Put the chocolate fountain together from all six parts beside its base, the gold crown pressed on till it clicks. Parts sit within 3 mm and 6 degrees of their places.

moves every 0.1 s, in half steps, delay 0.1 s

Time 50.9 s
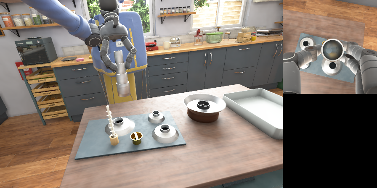C525 R481535400513587453405499470030t500473676i515524678m485526678e365435441

R605500540500490500500e594484483
R605504540500490500500e594488483
R603508539500492500500e595492486
R601514538500490500500e594498488
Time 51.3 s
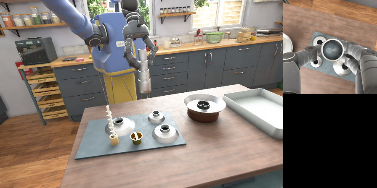C525 R503537407515588454407498464030t500473676i515524678m485526678e387431439

R603518539501490498500e594502488
R601518538501490498500e593506490
R601524538500490500500e595512490
R600528536500490500500e596516493
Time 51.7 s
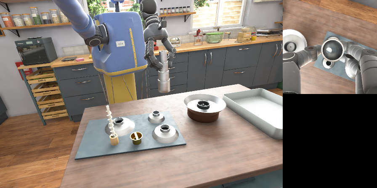C525 R525543415518588456409498458030t500473676i515524678m485526678e409431437

R598530535500490500500e594520494
R597532537500490500500e592522498
R597534539500490500500e593526500
R595534536501490498500e590536497
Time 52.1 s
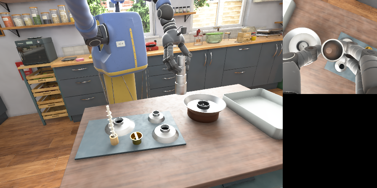C525 R546551422520588458412497452029t500473676i515524678m485526678e431434438

R595536536501490498500e588548492
R595536536500492500500
R595534536500492500500
R584534531500492500500
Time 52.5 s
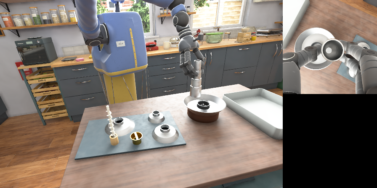C525 R566560429522589460416497447029t500473676i515524678m485526678e451442438

R567538526500492500500
R541534517
R516526509499498497500
R503512503
